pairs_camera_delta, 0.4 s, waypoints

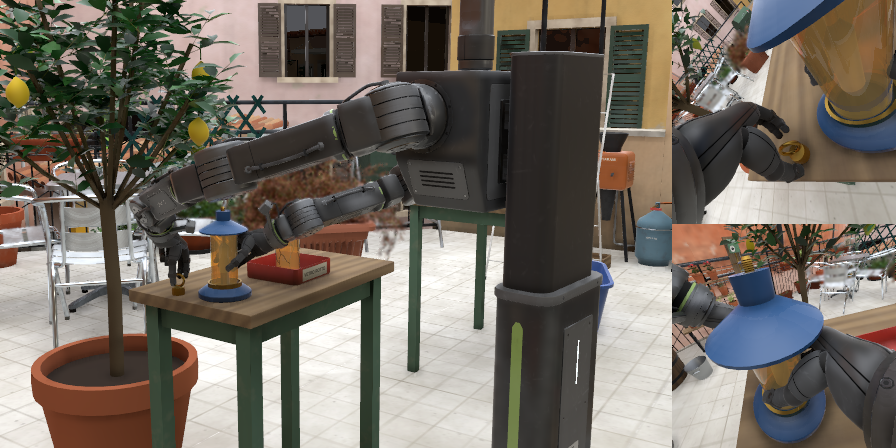R -241 86 1631, -68 69 -25, -48 -16 86, 52, tips 13 7 105, 18 71 105, 4 72 105, -10 70 102, -24 69 92. L -346 116 1650, 1 98 18, -13 18 -98, 47, tips 12 -10 105, 20 -69 106, 5 -69 105, -8 -33 56, -18 -33 50. Base. Camera 448, 0 -98 -18

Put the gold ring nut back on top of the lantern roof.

R: position x=+0 y=+1 z=+1 rotation rx=+0.0 ry=+0.1 rz=-0.1 grip=-15 thumb thumb_x=-3 thumb_y=+15 thumb_z=-1 index index_x=-1 index_y=-8 index_z=+0 middle middle_x=+0 middle_y=-3 middle_z=+0 ring ring_x=-1 ring_y=-1 ring_z=+1 little little_x=+0 little_y=+1 little_z=+0 | L: position x=+0 y=+25 z=+5 rotation rx=+0.1 ry=-0.2 rz=+0.1 grip=-3 thumb thumb_x=+0 thumb_y=-2 thumb_z=+0 index index_x=+0 index_y=+1 index_z=+0 middle middle_x=+0 middle_y=+2 middle_z=+0 ring ring_x=+0 ring_y=+0 ring_z=+0 little little_x=+0 little_y=+1 little_z=+0 | base forward=+0 left=+0 turn_left=+0.0
